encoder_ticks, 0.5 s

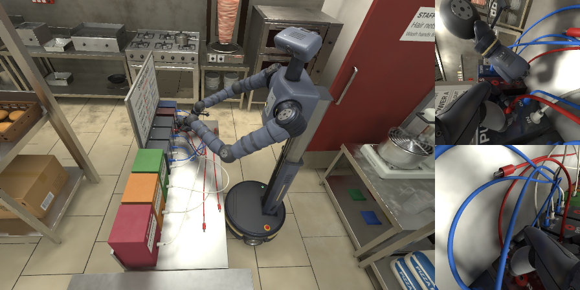R joints 43 36 -63 78 47 -43 -80, 638 -208 40, 72 -29 -63, -8 86 -50, 3, tips 17 34 124, 16 58 126, 7 45 63, -10 43 56, -22 42 51. L joints 45 3 -55 69 32 -44 -47, 649 -91 121, 63 7 -77, -11 99 0, 6, tips 22 -34 123, 16 -65 125, 7 -45 63, -10 -43 56, -22 -41 51. Torso joints 834. Base. Camera 366 924 1002, 1 -72 -70, -100 -7 6
2533,2455,1333,2939,2587,1563,1139,3,17,34,124,16,58,126,7,45,63,-10,43,56,-22,42,51,2561,2080,1421,2831,2411,1548,1513,6,22,-34,123,16,-65,125,7,-45,63,-10,-43,56,-22,-41,51,834,0,0,2048

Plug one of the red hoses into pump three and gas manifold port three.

2533,2454,1333,2939,2587,1563,1139,0,20,66,110,22,28,110,7,45,63,-10,43,56,-22,42,51,2530,2085,1415,2861,2328,1580,1540,8,22,-32,123,16,-65,125,7,-45,63,-10,-43,56,-22,-41,51,834,0,0,2048
